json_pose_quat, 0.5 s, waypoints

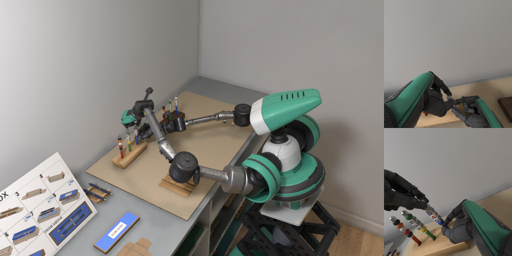R 722 264 78, 17 91 -36, 98 -18 1, 0, tips 17 36 124, 17 55 125, 7 45 63, -10 43 56, -22 42 51. L 721 272 170, 13 -37 -92, -92 -38 2, 0, tips 16 -35 123, 17 -56 125, 6 -44 69, -10 -40 61, -21 -40 55. Base. Camera -314 1120 1092, 51 -63 -58, -78 -63 1
{"right": {"position": [0.722, 0.264, 0.078], "rotation": [0.357, -0.633, -0.531, -0.437], "gripper": 0.000, "thumb": [0.017, 0.036, 0.124], "index": [0.017, 0.055, 0.125], "middle": [0.007, 0.045, 0.063], "ring": [-0.010, 0.043, 0.056], "little": [-0.022, 0.042, 0.051]}, "left": {"position": [0.721, 0.272, 0.170], "rotation": [0.118, 0.815, -0.544, 0.161], "gripper": 0.000, "thumb": [0.016, -0.035, 0.123], "index": [0.017, -0.056, 0.125], "middle": [0.006, -0.044, 0.069], "ring": [-0.010, -0.040, 0.061], "little": [-0.021, -0.040, 0.055]}, "base": [0.000, 0.000, 0.000]}

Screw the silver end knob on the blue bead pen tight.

{"right": {"position": [0.722, 0.264, 0.077], "rotation": [0.357, -0.633, -0.531, -0.436], "thumb": [0.019, 0.053, 0.118], "index": [0.019, 0.040, 0.119], "little": [-0.021, 0.042, 0.051]}, "left": {"position": [0.723, 0.273, 0.171], "rotation": [0.149, 0.694, -0.690, 0.144], "thumb": [0.016, -0.044, 0.121], "index": [0.018, -0.047, 0.121], "middle": [0.006, -0.044, 0.065], "ring": [-0.010, -0.040, 0.058], "little": [-0.021, -0.040, 0.052]}}
